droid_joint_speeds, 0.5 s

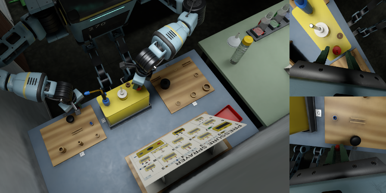R joints 125 71 -119 127 80 -71 38, 377 -326 97, -1 2 -100, 33 -94 -2, 15. L joints 127 14 -94 89 111 -82 -64, 469 -18 248, -17 -16 -97, -68 73 0, 52. Torso joints 395. Base. Camera 895 -215 1141, -35 20 -92, 49 87 0

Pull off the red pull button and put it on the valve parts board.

[-0.31, -0.15, -0.09, -0.18, -0.28, 0.28, 0.10, 0.93, 0.06, -0.11, -0.01, 0.08, -0.28, -0.16, -1.11, 0.52, 0.000, 0.000, 0.000, 0.000]
